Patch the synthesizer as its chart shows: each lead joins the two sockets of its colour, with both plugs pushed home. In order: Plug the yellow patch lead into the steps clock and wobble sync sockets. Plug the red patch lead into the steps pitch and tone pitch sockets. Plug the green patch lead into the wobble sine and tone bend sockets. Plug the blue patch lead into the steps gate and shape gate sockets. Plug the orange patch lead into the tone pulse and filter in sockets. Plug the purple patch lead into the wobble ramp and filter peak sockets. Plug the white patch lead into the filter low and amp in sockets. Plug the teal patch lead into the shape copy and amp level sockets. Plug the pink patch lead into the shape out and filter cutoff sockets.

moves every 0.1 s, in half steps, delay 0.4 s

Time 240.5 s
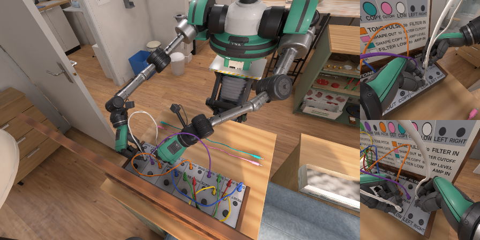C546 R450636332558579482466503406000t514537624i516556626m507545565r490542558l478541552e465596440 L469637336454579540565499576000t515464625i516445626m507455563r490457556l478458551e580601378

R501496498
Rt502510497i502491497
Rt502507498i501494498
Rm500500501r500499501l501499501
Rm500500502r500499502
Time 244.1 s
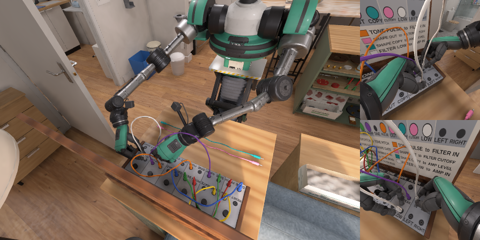C546 R450635332558579482466504406000t513537624i516557626m507544566r490542559l479541553e465596440 L468635337452577541565500576006t515468624i515438625m506456571r490460566l479461559e581602378

hold
L502500501t500495500i501505500
hold
L502500501t500495500i501505500
Lt499495500i500505500
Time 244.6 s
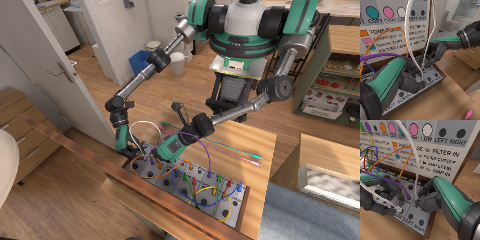C546 R451635332558579482466504406000t513537624i516557626m507544566r490542559l479541553e465596440 L468635337452577541565500576005t515468624i516439626m506457574r490460566l479461559e581602378

L500502500t500497500
L500506500t500495498i500506498
L500510500t501490497i502510497m500500497r500500497l500500497
L500516500t501489497i502511497l501500497
L500520500501500498500t500488496i502511496m500500497r500500497
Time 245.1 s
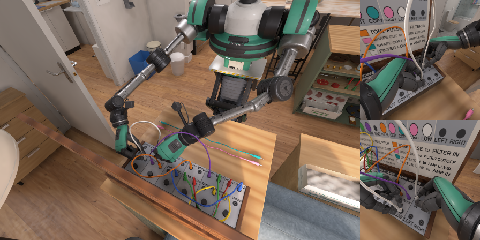C546 R451635332558579482466504406000t513537624i516557626m507544566r490542559l479541553e465596440 L468635337451577541565500576000t515463625i516444626m506457574r490460566l479461559e581602378

L500524500t500487496i502512495m500500497r500500497l501499498
L500528500t500486496i502514495m500500497r500500497l500500498
L500530500m500500497l500500498
L503528499t499486495m500500497r500500497l500500498
L503522497m500500497l500499498
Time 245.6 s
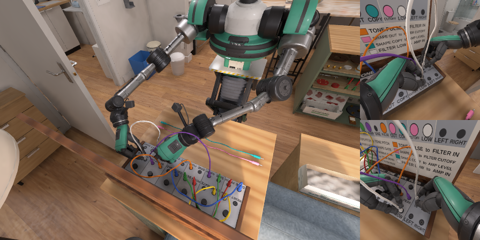C546 R451635332558579482466504406000t513537624i516557626m507544566r490542559l479541553e465596440 L468636337451577541565501576000t517462625i517445626m506456570r490460562l479460556e580602378

hold
L504522502m500500497r500499498l500499498
L503522503
L501522503
L502514501m500499499r499499499l500499499
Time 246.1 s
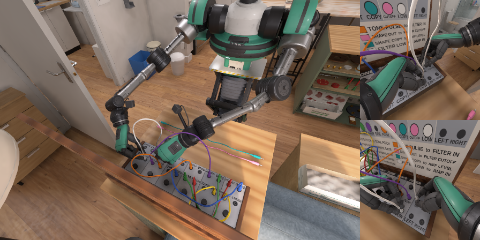C546 R451635332558579482466504406000t513537624i516557626m507544566r490542559l479541553e465596440 L468637337451577541565501576000t518462625i518446626m506456566r490460559l479460553e580602379

L502508501
L502506501
Lr500498499
L503508499
hold
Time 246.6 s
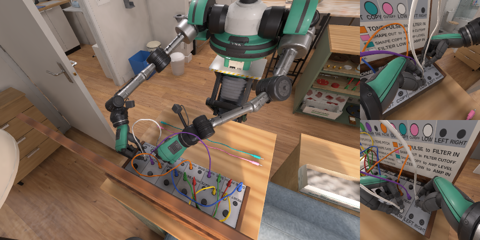C546 R451635332558579482466504406000t513537624i516557626m507544566r490542559l479541553e465596440 L468637337451577541565501576000t517462625i518445626m507456563r490459557l478458551e580603379

hold
hold
hold
R500490500 L505504498
R502478501 L511502494t499489497i501511496m500500501r500500501l501501501
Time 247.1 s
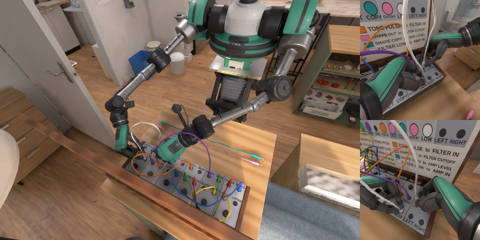C546 R451635332558579482466504406000t513537624i516557626m507544566r490542559l479541553e465596440 L468637337451577541565500576000t517462625i517445626m506455563r490457556l478458551e580603378

R504466510 L517496490t499498499i500502498m500501505r500503503l500500503
R513462525501502503500 L524488488t498505499i498494499m500499508r500502505l501502507e522498488
R525468549502502505500i501492498e459512572 L528476490t498507500i498493499m500501510r500502508l500502504e528498484
R537476572502500510500t501509497i502491497r500500499 L524466499t499508500i498491500m500500506l500501503
R538484587505500513500t501510497i502490497m500501499r500500498l500501499 L520466515502498501500i499496500m500501504r500500504l500500502
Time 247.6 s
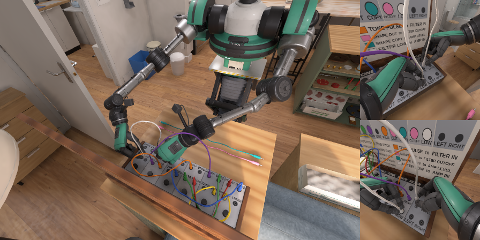C546 R451631333558579482466504406000t513537624i516557626m507544566r490542559l479541553e463596442 L469637336452577541565500576000t517462625i517444627m506456564r490458557l478459552e582603378

R535486588508502516500t501511496i502489496m500501498r500501498l500501498 L516466524r500500502
R532490585511504522500t501513496i501488496r500501498 L516472528503498499500
R533492578515504528500t502514495i502487495m500500498 L517478531504498500500r500500501
R526494567516504530500r500500499 L523484533504498502500l500501501
R520496556515504532500t503513496 L527490533504496502500
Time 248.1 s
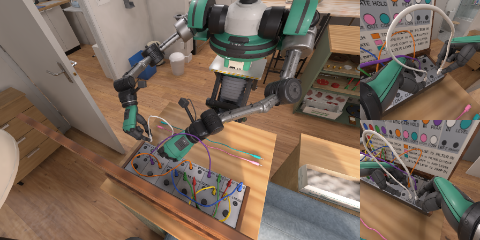C546 R459625351548586484463503407000t512537624i517556626m507545565r490542558l479541552e453598465 L475629337451577541564500577007t515469624i515438625m507456575r490460565l478460558e590604375

R516498545516504535500 L529492529506494500500
R514498540516504535500 L530494527509492499500
R513498538516504535500 L531498519511490500500l501500500
R515500537516504535500 L532500511510490502500
R518504535516506535500 L531502504512488503500
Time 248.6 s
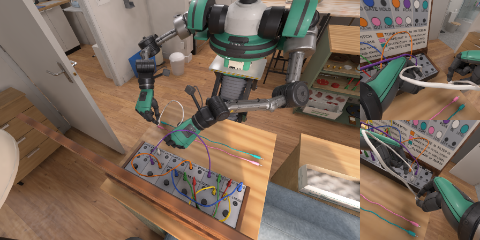C546 R465624369521598494458504409000t511538624i517556626m507545563r490543557l478542551e448593476 L482625346449575541560497580007t515469624i515438625m507456575r490460566l478461559e599609375

R520512534516506535500t505513496 L528502501513488501500
R520520534516504535500 L525500497513488501500
R519524534516504535500 L521500496513486501500
R519528534516506535500 L516498493513486501500
R520532534516506535500e513514469 L514496493511488500500
